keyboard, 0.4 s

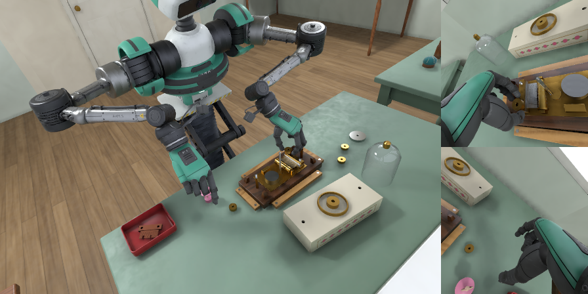R -127 525 458, -1 100 0, 57 0 -82, 54, tips 15 0 125, 15 94 125, 6 43 74, -10 40 66, -22 39 60. L 129 607 665, 0 100 -1, -87 0 49, 27, tips 15 -26 124, 24 -67 125, 6 -68 125, -10 -40 66, -22 -39 60. Base. Camera 674, -11 64 76, 99 16 0

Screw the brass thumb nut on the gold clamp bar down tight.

L> d1 f1 x1
